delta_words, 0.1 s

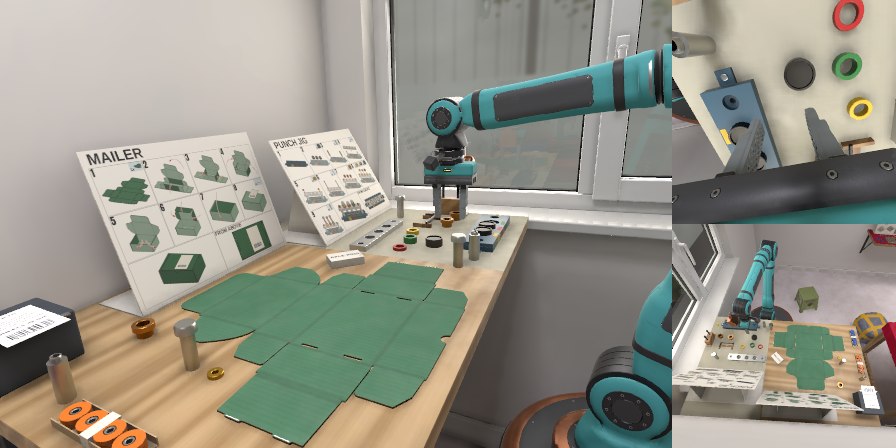R 257 257 957, 1 100 1, -86 1 50, 48. Camera 331, -2 27 96, 100 7 0

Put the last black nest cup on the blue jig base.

R left 42 down 11 near 16 tipaway 0
